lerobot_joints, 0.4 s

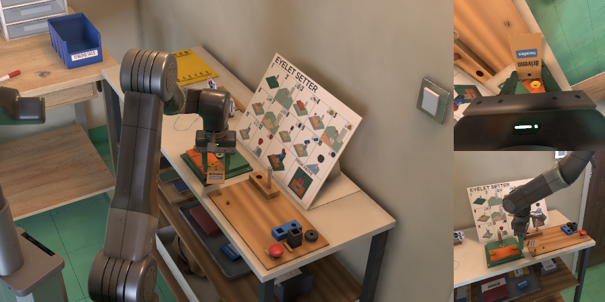R joints -24 39 82 1 55 -13, 570 162 65, 5 4 -100, -60 80 0, 49. Torso joints 425. Base. Camera -493 -709 1136, 63 50 -59, 62 -79 0
{"j1.pos": -24.1, "j2.pos": 39.5, "j3.pos": 81.8, "j4.pos": 1.2, "j5.pos": 55.0, "j6.pos": -13.5, "grip.pos": 45, "t1.pos": 424.8, "forward.pos": 0.0, "left.pos": 0.0, "turn_left.pos": 0.0}

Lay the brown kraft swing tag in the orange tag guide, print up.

{"j1.pos": -25.6, "j2.pos": 42.0, "j3.pos": 77.3, "j4.pos": -0.5, "j5.pos": 58.0, "j6.pos": 6.5, "grip.pos": 42, "t1.pos": 424.8, "forward.pos": -0.1, "left.pos": -0.1, "turn_left.pos": 0.0}
